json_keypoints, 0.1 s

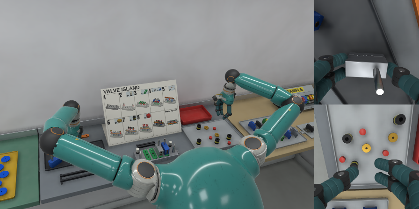R 435 -335 156, 0 0 -100, 100 1 0, 22, tips 0 -20 145, 12 19 146, -12 19 147. L 530 422 39, 0 1 -100, 89 -46 -1, 52, tips 0 34 145, 12 -34 146, -12 -34 146. Base. Camera -485 438 982, 76 -32 -57, -35 -94 7
{"right": {"points": [434.6, -335.0, 276.1, 413.7, -335.2, 156.1, 455.6, -334.6, 156.1], "thumb": [0.0, -20.0, 145.0], "index": [11.5, 19.0, 146.4], "middle": [-11.5, 19.0, 146.7]}, "left": {"points": [530.1, 421.2, 158.7, 561.5, 405.6, 38.5, 497.9, 438.5, 38.9], "thumb": [0.0, 34.2, 145.2], "index": [11.5, -34.4, 146.4], "middle": [-11.5, -34.5, 146.5]}, "base": [0.0, 0.0, 0.000]}

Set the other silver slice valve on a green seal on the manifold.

{"right": {"points": [434.4, -335.2, 276.2, 413.2, -335.3, 156.2, 455.7, -334.7, 156.2], "thumb": [0.0, -20.7, 145.2], "index": [11.5, 19.5, 146.6], "middle": [-11.5, 18.7, 146.8]}, "left": {"points": [530.2, 421.1, 182.5, 555.1, 408.9, 62.3, 504.8, 434.9, 62.6], "thumb": [0.0, 21.0, 142.4], "index": [11.5, -23.8, 144.6], "middle": [-11.5, -23.9, 144.7]}, "base": [-0.2, -0.2, 0.000]}
